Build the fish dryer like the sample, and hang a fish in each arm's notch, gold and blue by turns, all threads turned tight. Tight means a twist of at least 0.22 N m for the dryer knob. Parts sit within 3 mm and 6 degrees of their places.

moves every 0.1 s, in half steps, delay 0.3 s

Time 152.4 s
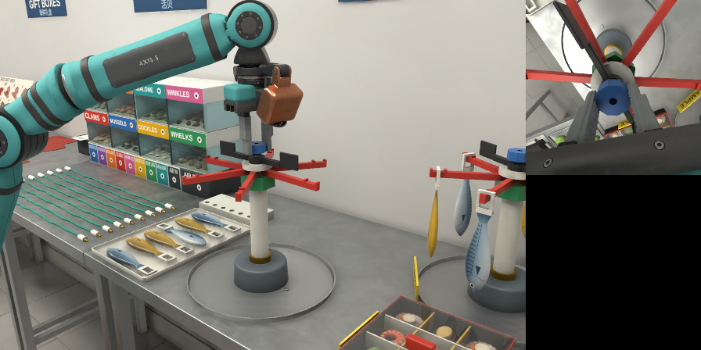C517 R495559477500600500588500548034

R499498506500656498500
R498498507501656497500
R499498505501640497500
R500498506501598499500
hold
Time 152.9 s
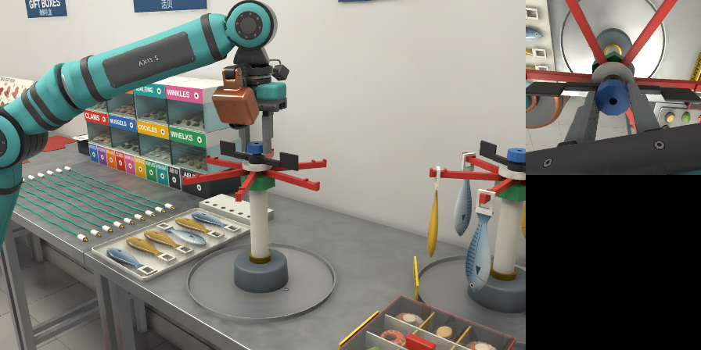C517 R495559477500600499586500449034

hold
hold
hold
hold
R497498501500500500500
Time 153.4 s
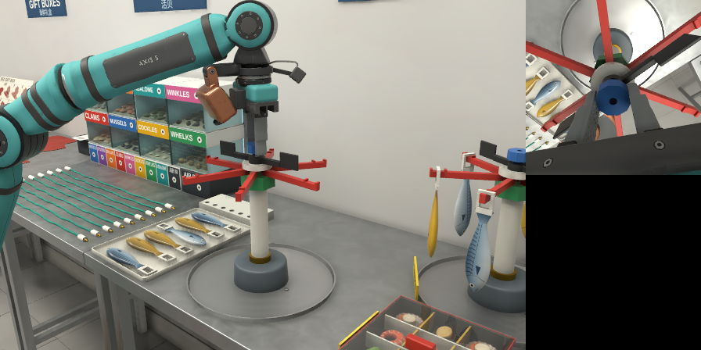C517 R494559477499600500540500408034

hold
hold
hold
R497496501
hold
hold
hold
R497496501500500500513
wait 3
R496498500501496498500
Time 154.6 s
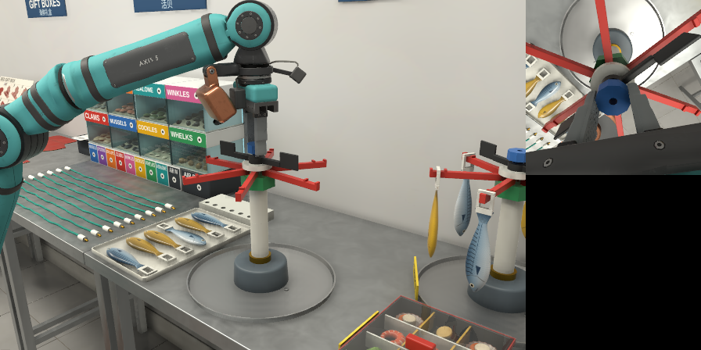C517 R494559477499600499539500408037

R497498503501458498500
R498498504501414498500
R499498506500374500500
R500498504500356500500
R499496504500348500500
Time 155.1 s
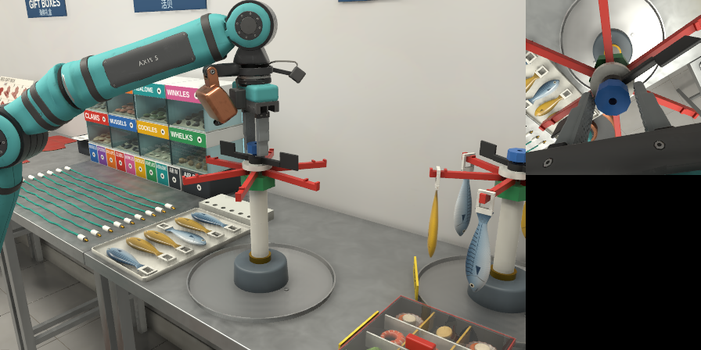C517 R494559477500600500547500412047

R497496502500346500500
R496496502500346500500
R496498501500346500500
R498496500500346500500
R498496500500344500500
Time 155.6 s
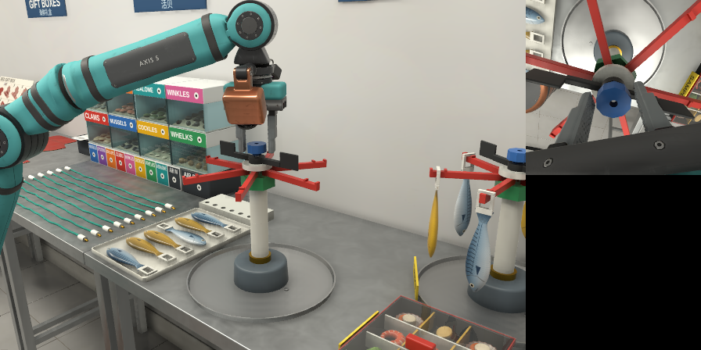C517 R495559478500600500599500488047

R497496501500344500500
R497498501500344500500
R496496501500346500500
R496496500500346500500
R496496501500346500500
